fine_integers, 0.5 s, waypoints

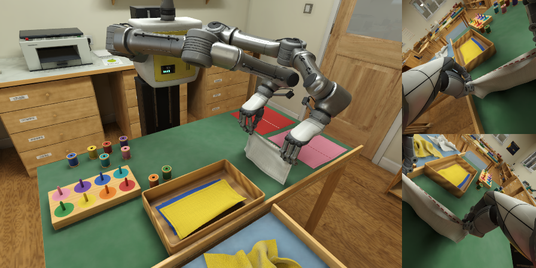R 538 120 870, 0 0 -100, 0 -100 0, 0, tips 17 41 133, 26 51 135, 6 51 135, -11 51 131. L 741 122 872, 0 0 -100, 0 100 0, 0, tips 19 -52 132, 24 -67 133, 6 -58 138, -11 -58 131. Base. Camera 1088 -484 1360, -70 47 -55, 54 84 4
53794,12020,87031,-31398,-67,-14,0,1709,4124,13331,2557,5145,13487,582,5107,13536,-1118,5143,13092,74105,12153,87215,55,31380,-20,0,1900,-5231,13218,2416,-6749,13328,590,-5774,13821,-1125,-5792,13114,0,0,0

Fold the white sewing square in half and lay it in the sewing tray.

53783,12021,90766,-31413,-69,-5,0,2202,7869,11310,1832,2932,12267,535,3910,12825,-1118,5169,13130,74197,12150,90808,-75,31391,-40,0,2298,-8519,11218,2271,-5321,12818,520,-3800,12755,-1126,-5785,13115,0,6,-1
